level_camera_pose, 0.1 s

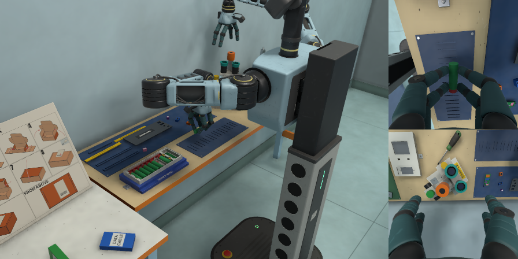R 167 584 1816, 0 100 0, -66 0 -75, 112, tips 19 -66 131, 19 66 131, -19 66 131, -19 -66 131. L 53 834 1426, 0 100 1, -70 0 71, 12, tips 18 14 130, 19 -14 131, -19 -14 130, -19 14 130. Base. Camera 901, 2 51 86, 100 -3 0
R542646704500600500434500425112t500500500i500500500m500500500r500500500 L513708607500600501430500571012t500500500i500500500m500500500r500500500 B500500500

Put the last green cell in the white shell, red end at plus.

L503708593500600500405500532000t500493497i500511496m500510496r500488495
